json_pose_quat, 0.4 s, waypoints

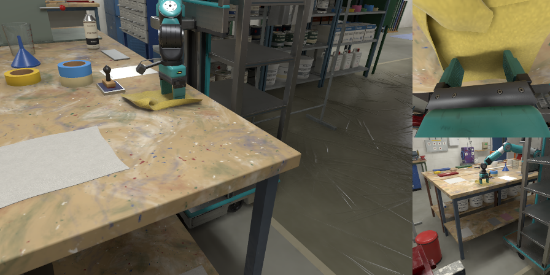R 483 439 898, 0 0 -100, 4 -100 0, 80. Camera 881 1287 1245, -47 -74 -48, -85 52 3
{"arm": {"position": [0.483, 0.439, 0.898], "rotation": [0.001, 1.000, 0.018, -0.002], "gripper": 0.080}}

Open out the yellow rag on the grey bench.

{"arm": {"position": [0.483, 0.440, 0.892]}}
